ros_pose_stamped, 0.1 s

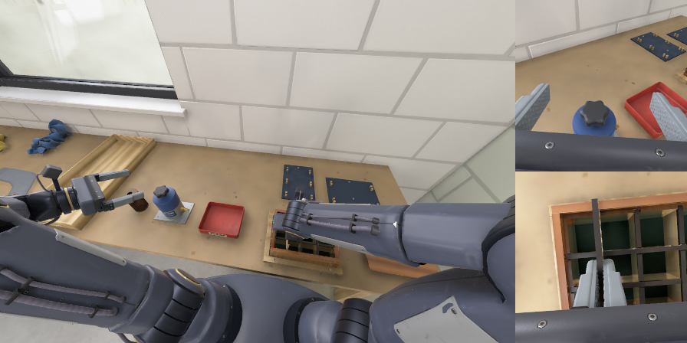R 325 -59 100, 35 -1 -94, -2 -100 0, 5. L 324 448 252, 75 -55 -36, -60 -80 -3, 110. Base. Camera 49 13 672, 67 10 -74, 14 -99 0
right_pose: {position: {x: 0.3255, y: -0.0589, z: 0.1001}, orientation: {x: 0.984, y: -0.011, z: 0.178, w: 0.004}}
right_gripper: {position: 0.0052}
left_pose: {position: {x: 0.3240, y: 0.4482, z: 0.2524}, orientation: {x: 0.779, y: -0.272, z: 0.540, w: 0.166}}
left_gripper: {position: 0.1100}
base: {forward: 0.0000, left: 0.0000, turn_left: 0.000}

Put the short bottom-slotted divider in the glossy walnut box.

right_pose: {position: {x: 0.3246, y: -0.0590, z: 0.0923}, orientation: {x: 0.978, y: -0.012, z: 0.208, w: 0.004}}
right_gripper: {position: 0.0000}
left_pose: {position: {x: 0.3240, y: 0.4482, z: 0.2524}, orientation: {x: 0.779, y: -0.272, z: 0.540, w: 0.165}}
